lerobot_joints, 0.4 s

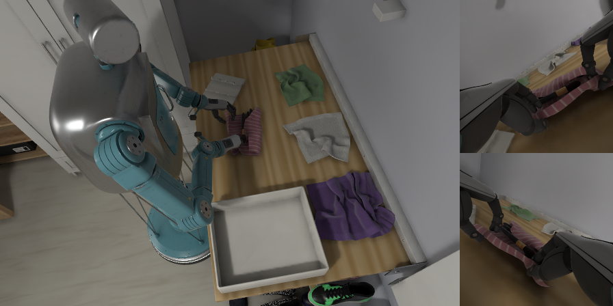R joints 29 21 -87 100 -23 -55 100, 344 47 807, 12 40 -91, 97 13 19, 0, tips 14 38 125, 21 48 125, 5 50 124. L joints -12 39 -40 117 -32 -44 80, 343 182 817, 29 -17 -94, -96 -5 -29, 25, tips 15 -27 125, 21 -67 126, 4 -67 125. Torso joints 392. Base. Camera 305 -713 1915, 1 55 -84, 98 -18 -11
{"right_j1.pos": 29.1, "right_j2.pos": 21.4, "right_j3.pos": -86.7, "right_j4.pos": 99.6, "right_j5.pos": -23.1, "right_j6.pos": -54.6, "right_j7.pos": 100.4, "right_grip.pos": 0, "right_thumb_x.pos": 14.2, "right_thumb_y.pos": 38.1, "right_thumb_z.pos": 125.2, "right_index_x.pos": 21.3, "right_index_y.pos": 48.3, "right_index_z.pos": 125.0, "right_middle_x.pos": 5.2, "right_middle_y.pos": 49.8, "right_middle_z.pos": 124.5, "left_j1.pos": -11.7, "left_j2.pos": 39.4, "left_j3.pos": -39.7, "left_j4.pos": 116.9, "left_j5.pos": -32.2, "left_j6.pos": -43.6, "left_j7.pos": 79.6, "left_grip.pos": 26, "left_thumb_x.pos": 14.9, "left_thumb_y.pos": -26.8, "left_thumb_z.pos": 124.7, "left_index_x.pos": 20.9, "left_index_y.pos": -67.0, "left_index_z.pos": 125.6, "left_middle_x.pos": 4.3, "left_middle_y.pos": -67.1, "left_middle_z.pos": 125.5, "t1.pos": 391.7, "forward.pos": 0.0, "left.pos": 0.0, "turn_left.pos": 0.0}

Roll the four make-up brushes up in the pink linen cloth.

{"right_j1.pos": 29.1, "right_j2.pos": 21.4, "right_j3.pos": -86.7, "right_j4.pos": 99.6, "right_j5.pos": -23.1, "right_j6.pos": -54.6, "right_j7.pos": 100.4, "right_grip.pos": 0, "right_thumb_x.pos": 17.0, "right_thumb_y.pos": 62.0, "right_thumb_z.pos": 115.9, "right_index_x.pos": 19.4, "right_index_y.pos": 34.9, "right_index_z.pos": 118.5, "right_middle_x.pos": 5.1, "right_middle_y.pos": 43.6, "right_middle_z.pos": 121.3, "left_j1.pos": -8.9, "left_j2.pos": 41.7, "left_j3.pos": -41.1, "left_j4.pos": 121.0, "left_j5.pos": -25.7, "left_j6.pos": -49.0, "left_j7.pos": 75.5, "left_grip.pos": 35, "left_thumb_x.pos": 14.8, "left_thumb_y.pos": -23.3, "left_thumb_z.pos": 124.7, "left_index_x.pos": 20.9, "left_index_y.pos": -70.2, "left_index_z.pos": 125.6, "left_middle_x.pos": 4.3, "left_middle_y.pos": -70.7, "left_middle_z.pos": 125.4, "t1.pos": 391.6, "forward.pos": 0.1, "left.pos": 0.1, "turn_left.pos": 0.0}
